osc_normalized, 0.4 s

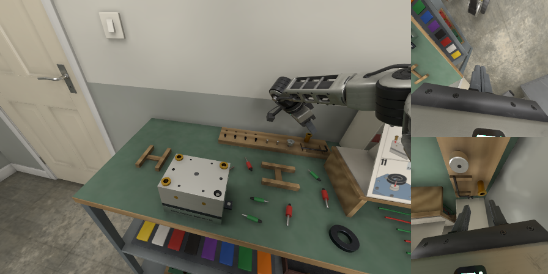R 481 -584 99, -20 -67 -71, 96 -27 -2, 42. L 334 260 224, 0 0 -100, -19 98 0, 0. Base. Head -21 36. Camera 122 -31 444, 75 -28 -59, -35 -94 0

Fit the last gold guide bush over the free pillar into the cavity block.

[0.025, -0.111, -0.071, -0.033, -0.003, -0.092, 0.23, 0.000, 0.000, 0.000, 0.000, 0.000, 0.000, 0.91, 0.000, 0.000, 0.000, 0.000, 0.000]
